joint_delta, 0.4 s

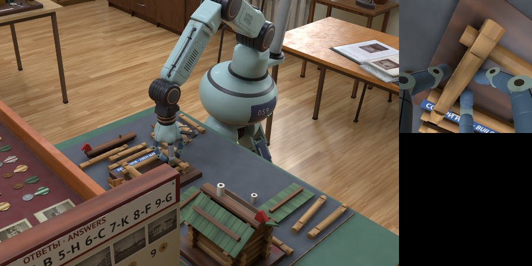R joints 73 49 84 12 49 6, 146 -545 51, 1 6 -100, 5 -100 -6, 30, tips 0 -29 147, 16 11 145, -17 11 144. Torso joints 272. Base. Camera 1205 -1325 965, -65 55 -53, 64 77 2

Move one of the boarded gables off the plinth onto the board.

R502485500497515503509t500501499i508503502m493502502 B500500500
